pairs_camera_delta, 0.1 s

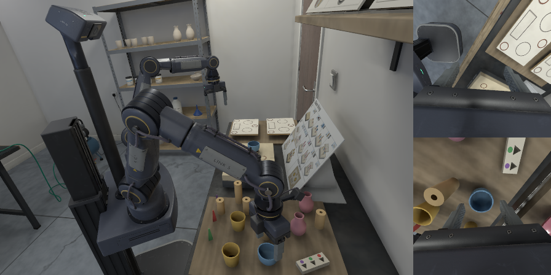R 170 293 627, 12 89 45, 40 37 -84, 70. L 57 -181 1257, 15 92 35, 95 -23 19, 90. Base. Camera 644, -12 -89 -45

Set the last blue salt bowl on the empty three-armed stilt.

R: position x=+1 y=+9 z=+6 rotation rx=+0.0 ry=+0.1 rz=+0.0 | L: position x=+0 y=+0 z=+0 | base forward=+0 left=+0 turn_left=+0.0
